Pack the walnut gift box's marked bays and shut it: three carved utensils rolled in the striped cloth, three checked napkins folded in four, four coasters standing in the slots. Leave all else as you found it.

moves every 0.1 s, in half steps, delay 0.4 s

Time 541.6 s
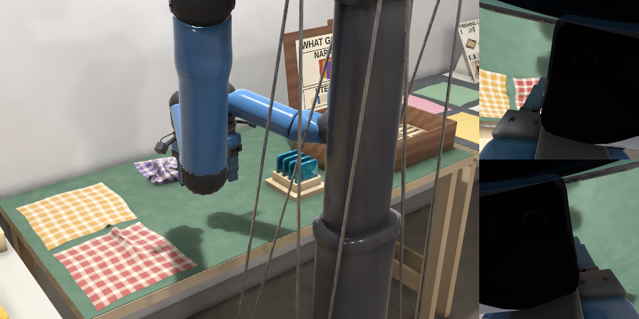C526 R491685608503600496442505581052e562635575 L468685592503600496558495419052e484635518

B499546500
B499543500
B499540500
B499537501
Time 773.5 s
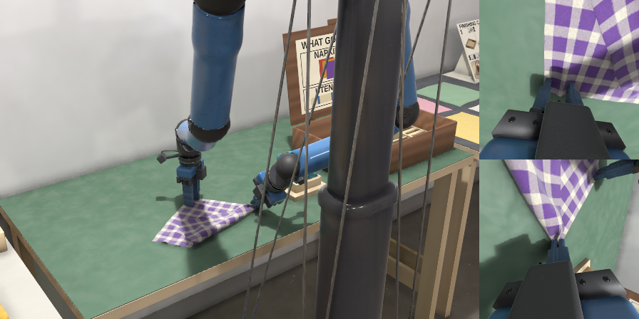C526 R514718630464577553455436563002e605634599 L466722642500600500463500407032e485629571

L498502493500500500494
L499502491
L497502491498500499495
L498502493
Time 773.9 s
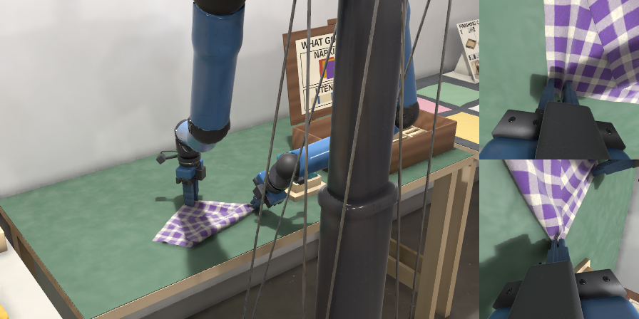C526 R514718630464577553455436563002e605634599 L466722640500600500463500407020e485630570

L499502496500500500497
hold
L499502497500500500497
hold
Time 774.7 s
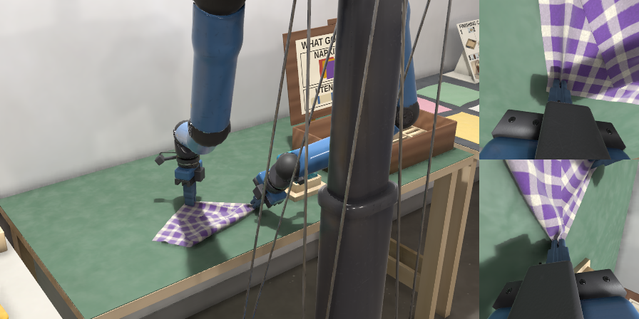C526 R514718630464577553455436563002e605634599 L465722639500600500463500407002e485630569

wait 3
R499494502497502501500 L501500498
R497488503496504501500 L501498498501498498500
R494476505494504498500 L501492498501494496500
R494466506490506499500 L501484496502492494500
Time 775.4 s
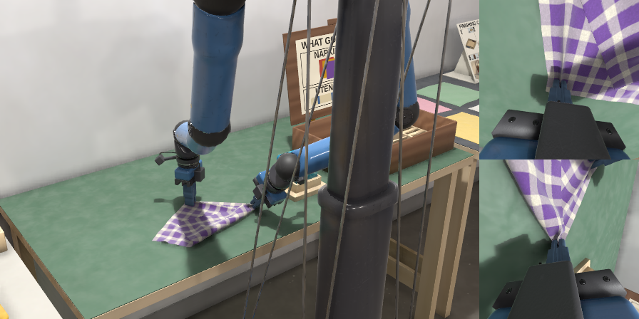C526 R514718630464577553455436563002e605634599 L465722639500600500463500407002e485630569

R493458510488510498500 L502480494504492493500
R490454514486512498500 L502480494505490491500
R487450515486512498500 L499478496504490493500
R485450514486512498500 L499478497504490493500
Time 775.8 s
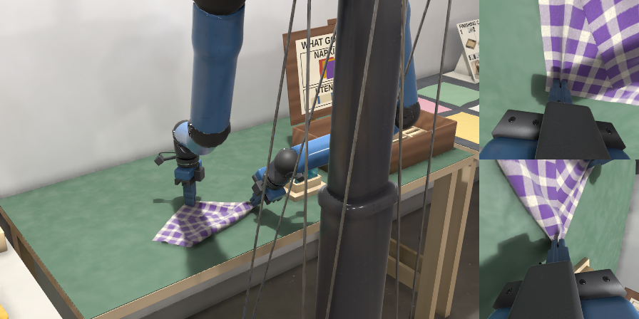C526 R514715630465578551457438565002e606633599 L465721639501600501465501406002e485631568

R485450516485512500500 L499478497505488491500
R484450518485512500500 L498478499505488491500
R484450518484512497500 L499478497502490492500
R481448519486512498500 L499476497502490492500
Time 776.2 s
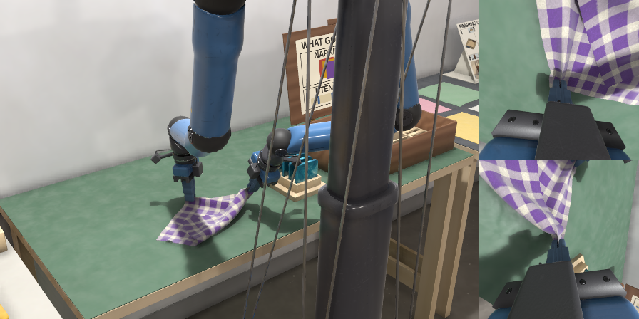C526 R511705633469584545462446575002e605633596 L466717637507600504472506404002e485632563

R479446521489516501500 L498476499504486489500
R479446521490520505500 L497476501505482485500
R476446522492522506500 L496476499503480482500
R473444525492524506500 L496476499503480482500
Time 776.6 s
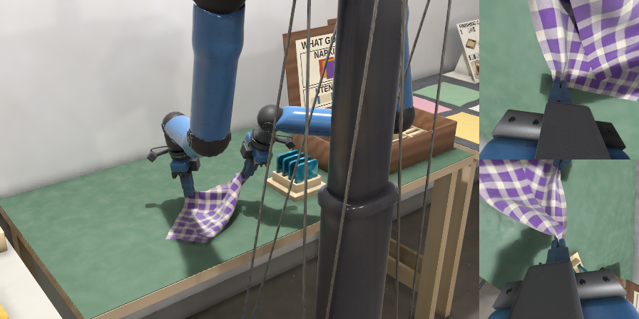C526 R508694637474589537469456584002e600635594 L465712637513599508481511402002e485633560

R471444527492524506500 L496474501503480482500
R471444527494522506500 L493474502503480482500
R469444526494522506500 L492474504503480482500
R468444528492524506500 L492474504503482482500
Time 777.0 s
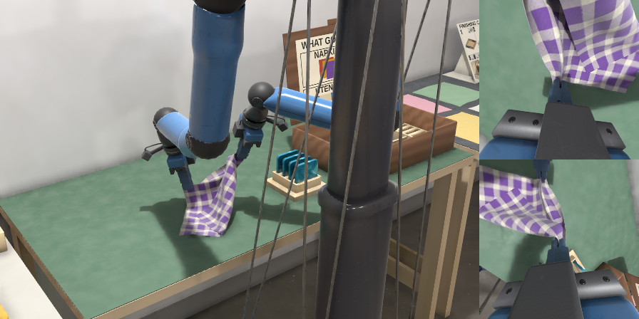C526 R503682641476591534482462591002e592636595 L465706637522597513495515401002e484634558

R470448529492524506500 L492472504505482483500
R471450527493522508500 L491470503505480483500
R473452527493522508500 L491470503503480484500
R473452525495524509500 L490468505500482485500
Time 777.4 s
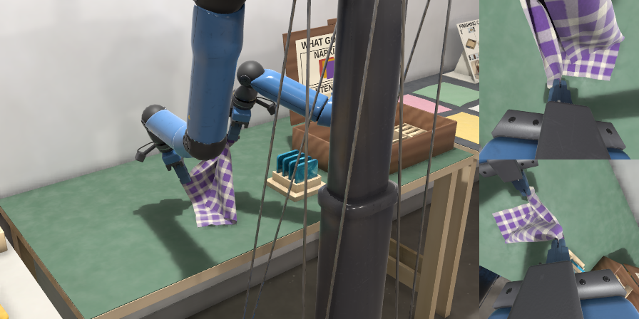C526 R497669647477592532500467594002e582637599 L463701637532593520512517402002e483634557

R473452525495524509500 L487464509499482489500
R473452527497522510500 L486462512499482491500
R473452527497522510500 L483460516499482491500
R473454525497522510500 L480460519498482493500
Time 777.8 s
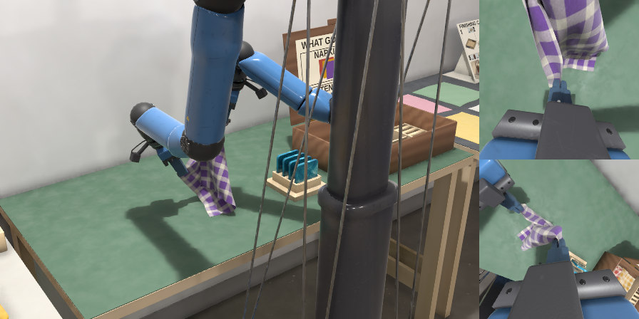C526 R490658654478592531518473594002e570636605 L461694638540587528528517406002e482634556

R475458526499522510500 L478458518498482493500
R478464525498522512500 L478458518499482491500
R478472523496524511500 L476460518499482491500
R480482523497522510500 L476460516500484494500
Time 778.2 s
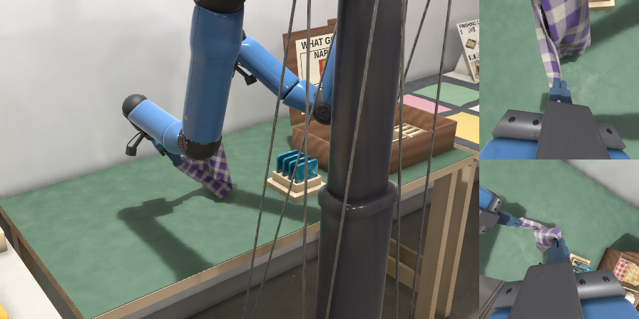C526 R484647660477592532537478590002e560633610 L458686641542584533543514411002e480633557

R483494522496516505500 L474460511496488505500
R485502521494510500500 L469462505490494518500
R488508519490508497500 L464464501487496523500
R488514517490506497500 L461466498486498525500
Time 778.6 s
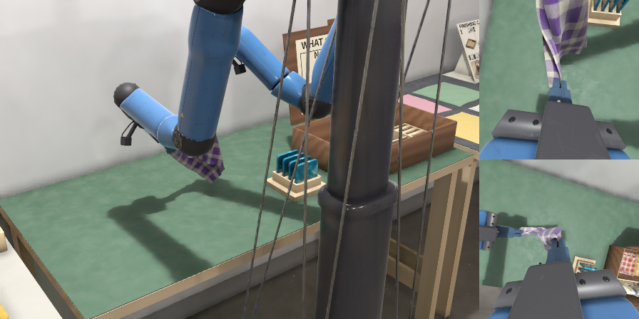C526 R479640665475590535554483583002e553631614 L453677645542582538555509417002e476632560

R488516517490506497500 L459466498486498525500
R491516514490506497500 L459464496486498525500
R493518510491504495500 L466466496486498525500
R493520508491502495500 L473466500487498523500
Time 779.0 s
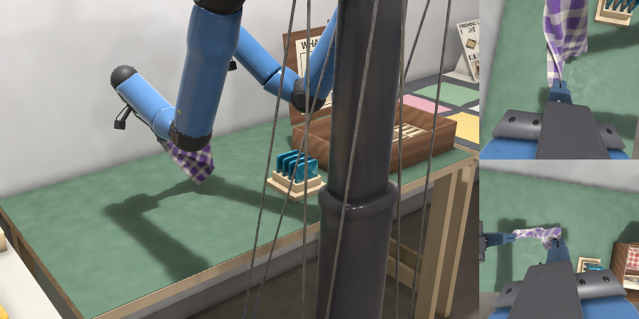C526 R476640670477592533562488578002e548628618 L446669646532588535560510420002e474631563

R493520508491502495500 L477466499487498523500
R496520507490500493500 L479466500489498522500
R496522505492500493500 L483472501490498520500
R497520503493500496500 L487476502490498518500
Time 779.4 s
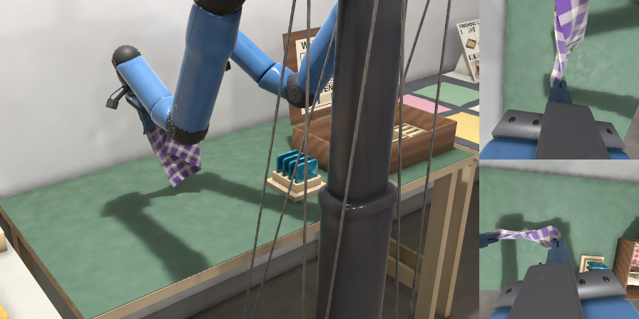C526 R473644673481595527564491576002e545626621 L437661646513596526558514420002e473629568

R499514502495500496500 L492482500494498513500
R500508500 L496488499496498507500
hold
hold
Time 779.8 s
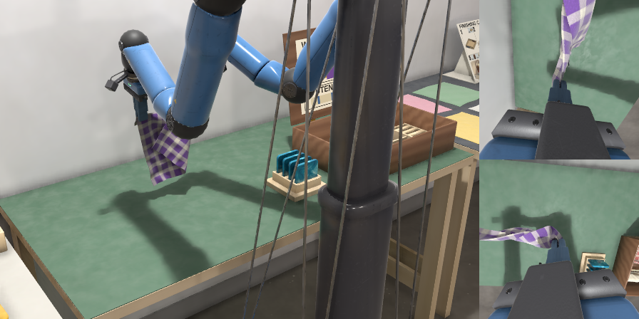C526 R472649675486597520564494576002e542624624 L433654646497598518557516419002e472627572

hold
hold
R500500500498500499500
hold
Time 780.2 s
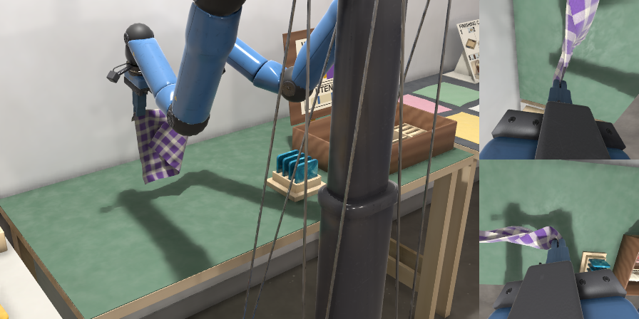C526 R472651675488598518564494576002e542623625 L431651646490599514557517420002e473626574

hold
hold
hold
hold
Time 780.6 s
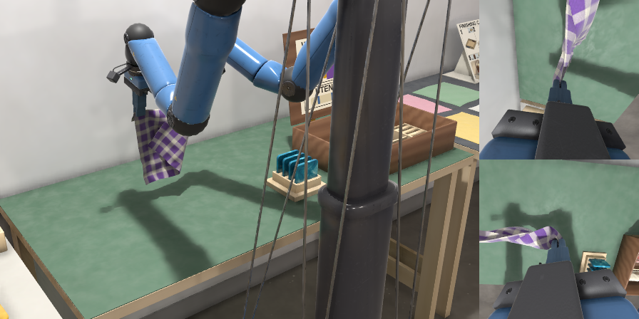C526 R472651675488598517564494576002e542623625 L431651646491599514557517420002e473626574

hold
R500500500503486499500
R500500500504468495500
R502498501507450492500
R502498501508434488500
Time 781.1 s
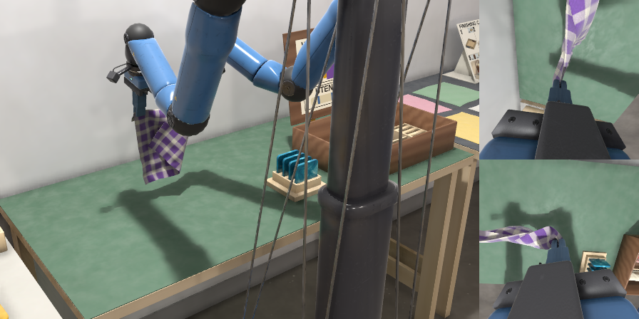C526 R472651675488598517564495576002e541623625 L431651646491599514557517420002e473626574

R501500498510420486500
R500500500511412485500
R500500500511408485500
R500498500511406485500
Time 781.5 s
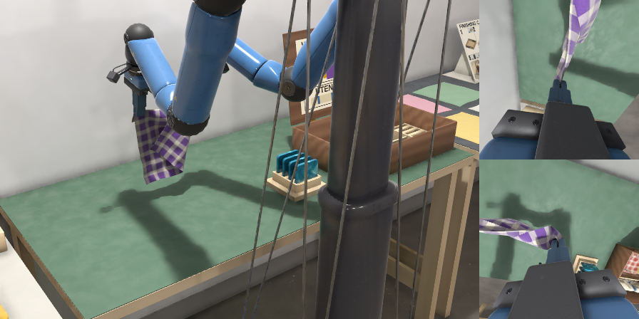C526 R472651675488598517545490589002e542623625 L431651646491599514557517420002e473626574

R500498500514406483500
R500500500514406483500
R501500498512406483500
R503500499511406485500
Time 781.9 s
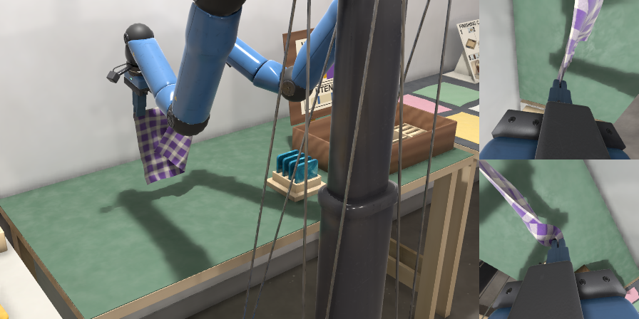C526 R472651675488598517481481596002e542623625 L431651646491599514557517420002e473626574

R502498501511406485500
R500498500511406485500
R500500500511408485500
R500500500513410485500
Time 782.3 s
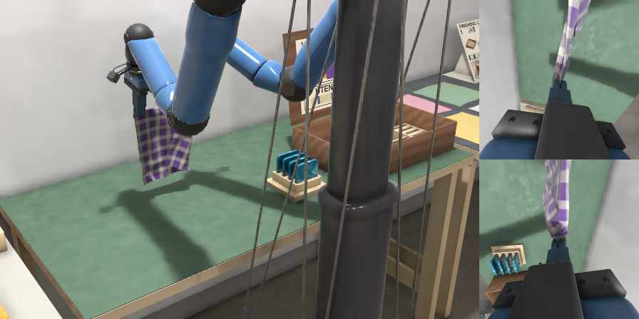C526 R472651675488598517420481557002e541623625 L431651646491599514557517420002e473626574

R500500500510418486500
R501498498508434488500
R501498498507452492500
R500500500504468495500
